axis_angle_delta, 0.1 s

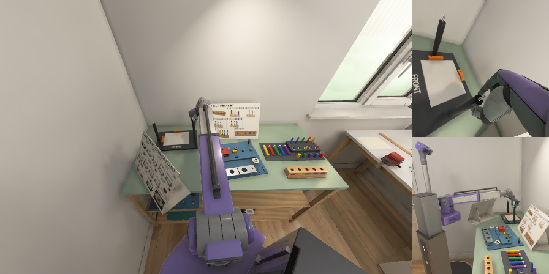R 647 -471 1021, 0 0 -100, 99 -16 0, 7, tips 16 29 121, 15 68 122, 6 35 80, -8 31 74, -18 32 65. Base. Head -49 44. Camera 11 107 1667, 48 -54 -69, -75 -66 0

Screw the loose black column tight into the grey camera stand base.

position: 0.0 0.0 0.0; gripper: 1.0; thumb: -0.8 -0.1 0.0; index: 0.7 0.2 0.0; middle: 0.0 0.0 0.0; ring: 0.0 0.0 0.0; little: 0.0 0.0 -0.1
base: 0.0 0.0 0.0
